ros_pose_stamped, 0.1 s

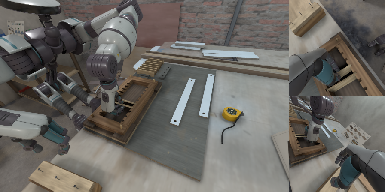R 655 -438 184, 0 0 -100, 86 51 0, 53, tips 21 21 153, 30 94 155, 6 95 155. L 659 -120 70, -1 65 -76, 0 76 65, 0, tips 22 -48 152, 30 -68 154, 6 -69 154. Base. Camera 1013 -480 525, -38 66 -65, 89 44 -8
right_pose: {position: {x: 0.6553, y: -0.4379, z: 0.1836}, orientation: {x: 0.493, y: 0.870, z: 0.001, w: 0.002}}
right_gripper: {position: 0.0528}
right_thumb: {thumb_x: 0.0212, thumb_y: 0.0213, thumb_z: 0.1530}
right_index: {index_x: 0.0301, index_y: 0.0943, index_z: 0.1550}
right_middle: {middle_x: 0.0055, middle_y: 0.0947, middle_z: 0.1546}
left_pose: {position: {x: 0.6594, y: -0.1202, z: 0.0699}, orientation: {x: 0.001, y: -0.938, z: -0.346, w: 0.002}}
left_gripper: {position: 0.0002}
left_thumb: {thumb_x: 0.0219, thumb_y: -0.0480, thumb_z: 0.1521}
left_index: {index_x: 0.0296, index_y: -0.0684, index_z: 0.1543}
left_middle: {middle_x: 0.0063, middle_y: -0.0687, middle_z: 0.1543}
base: {forward: 0.0000, left: 0.0000, turn_left: 0.000}

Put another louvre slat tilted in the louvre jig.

right_pose: {position: {x: 0.6557, y: -0.4376, z: 0.1839}, orientation: {x: 0.493, y: 0.870, z: 0.000, w: 0.002}}
right_gripper: {position: 0.0530}
right_thumb: {thumb_x: 0.0213, thumb_y: 0.0212, thumb_z: 0.1530}
right_index: {index_x: 0.0301, index_y: 0.0941, index_z: 0.1550}
left_pose: {position: {x: 0.6593, y: -0.1155, z: 0.0651}, orientation: {x: 0.001, y: -0.939, z: -0.345, w: 0.002}}
left_gripper: {position: 0.0005}
left_thumb: {thumb_x: 0.0224, thumb_y: -0.0499, thumb_z: 0.1516}
left_index: {index_x: 0.0292, index_y: -0.0664, index_z: 0.1538}
left_middle: {middle_x: 0.0063, middle_y: -0.0682, middle_z: 0.1538}
base: {forward: -0.0001, left: -0.0001, turn_left: 0.000}
